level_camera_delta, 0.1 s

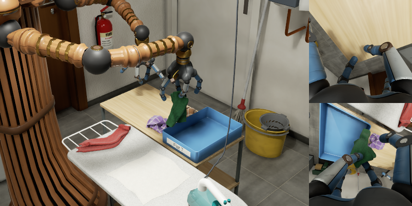R 100 1000 1734, -4 99 13, -34 -13 93, 4, tips 0 -3 178, 80 0 179, -5 21 176, -80 0 179. L -86 1145 2161, 0 100 0, -50 0 -87, 34, tips 0 27 179, 146 0 157, 0 -27 179, -146 0 158. Base. Camera 2124, -1 52 86, 100 2 0

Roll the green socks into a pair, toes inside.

R478499498501516501496t500523483i500500500m505471481r500500500 L500500500500500500501i500500500m500500500r500500500 B500500500
